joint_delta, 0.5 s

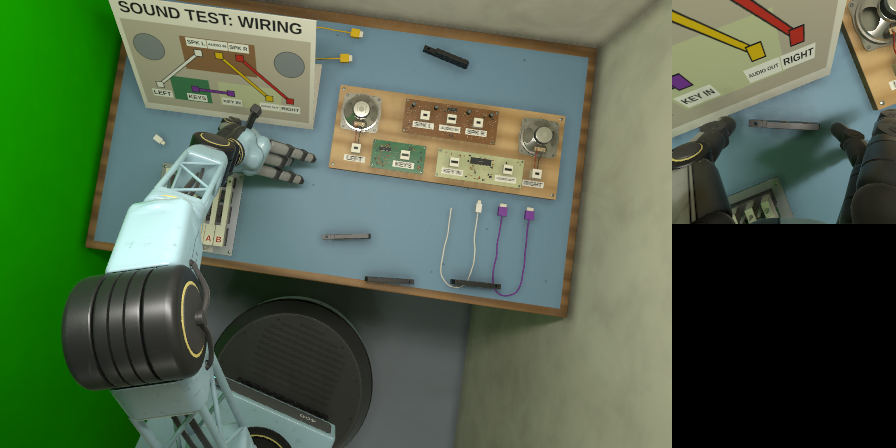R joints -30 38 1 114 118 -18 8, 682 289 55, 40 -6 -91, -16 -99 -1, 131, tips 0 -78 176, 30 122 159, 0 76 178, -30 122 159. Torso joints 541. Base. Camera 500 14 1205, 6 3 -100, 39 -92 -1

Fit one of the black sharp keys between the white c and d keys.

R485516478500478519527499t500501500i500503497m500499500r500503497 B500500500
